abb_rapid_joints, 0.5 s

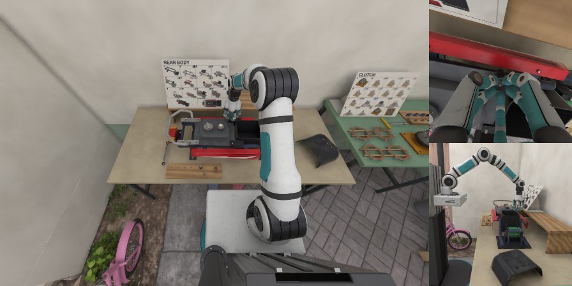R joints -7 44 83 0 53 138, 677 77 203, 0 0 -100, -65 -76 0, 22, tips 0 -19 146, 19 -6 147, 11 15 146, -12 15 146, -17 -6 146. Torso joints 713. Base. Head 0 57. Camera 13 187 906, 54 0 -84, 0 -100 0
MoveAbsJ [-7.0,43.8,83.2,0.1,52.9,137.7], vmax, fine, tool0;
g_MoveTo 22.0;
Set_thumb [0.0,-19.2,146.0];
Set_index [18.6,-5.9,146.5];
Set_middle [10.7,15.0,146.0];
Set_ring [-11.7,15.4,146.2];
Set_little [-17.4,-5.6,146.4];
Set_torso [713.2];
Set_base [0.0,0.0,0.0];
Set_head [0.1,57.0];

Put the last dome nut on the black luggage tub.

MoveAbsJ [-7.9,39.2,86.1,0.0,54.6,132.2], vmax, fine, tool0;
g_MoveTo 21.5;
Set_thumb [0.0,-19.6,146.1];
Set_index [17.6,-5.9,146.5];
Set_middle [11.5,14.3,146.3];
Set_ring [-10.8,15.3,146.2];
Set_little [-17.8,-5.5,146.1];
Set_base [-0.2,-0.2,0.0];
